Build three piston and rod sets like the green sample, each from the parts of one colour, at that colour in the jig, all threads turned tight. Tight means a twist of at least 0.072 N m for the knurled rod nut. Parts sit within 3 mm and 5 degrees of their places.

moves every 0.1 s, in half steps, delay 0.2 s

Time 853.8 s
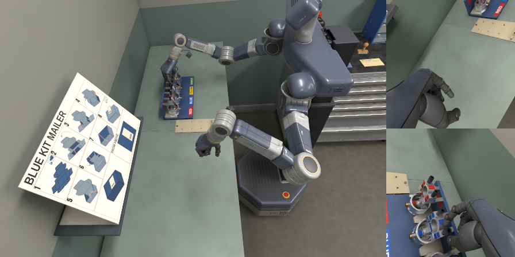C551 R448731533500600500427500431000t503536624i527557624m507544571r490541564l479541557e532716562 L500710387523597489586474457012t515473624i515435625m507457574r490460566l478461560e573687351

Rt510506499i496493498
Rt510506499
Rt511506498
hold
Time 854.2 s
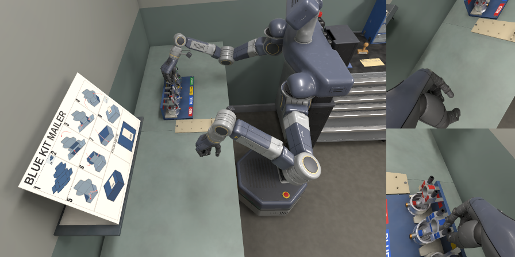C551 R448731533500600500427500431000t506540624i523554625m507544571r490541564l479541557e532716562 L500710387523597489586474457012t515473624i515435625m507457574r490460566l478461560e573687351

Rt511508498i498492497
Rt511508498i497492496
hold
Rt511509497i497492496
hold
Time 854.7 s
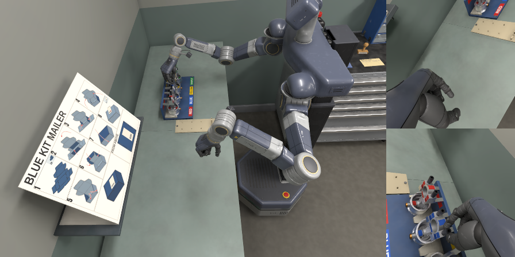C551 R448731533500600499427500431000t507539624i522555625m507544571r490541564l479541557e532716562 L500710387523597489586474457012t515473624i515435625m507457574r490460566l478461560e573687351

Rt508509498i499493497
Rt505501500i501500499
Rt502495500i502506500
Rt502494500
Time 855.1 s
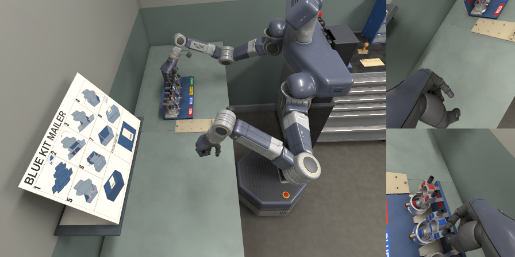C551 R448731533500600500427500431000t508537624i519556625m507544571r490541564l479541557e532716562 L500710387523597489586474457012t515473624i515435625m507457574r490460566l478461560e573687351

Rt503495500i499504500
Rt504497500i497502500
Rt505498500i496501500
Rt499500500i501500500
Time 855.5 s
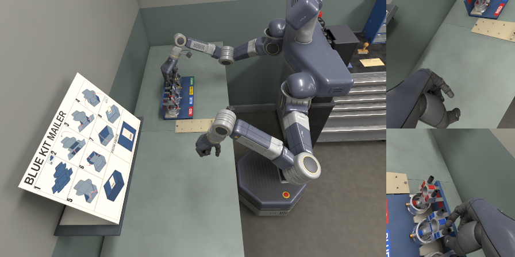C551 R448731533500600500427500431006t510532624i520562624m507544571r490541564l479541557e532716562 L500710387523597489586474457012t515473624i515435625m507457574r490460566l478461560e573687351

Rt499500500i500500501m500500501r500500501l500499501
Rt501500500i498501501m499500503r500500502l500499502
Rt503500500i497501501m499500504l500499502
R501492502t503498500i498502500
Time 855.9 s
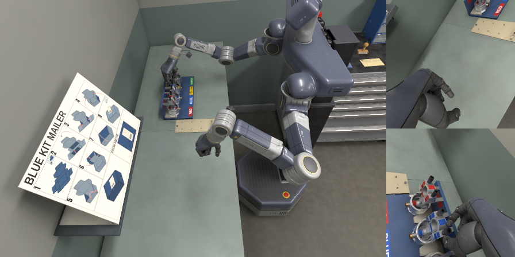C551 R448731533500600500427500431008t512530624i518562625m507544571r490541564l479540558e532716562 L500710387523597489586474457012t515473624i515435625m507457574r490460566l478461560e573687351

R503478503m500500501r500499501
R503466516i499501500
R503468543
R503484561e504480526
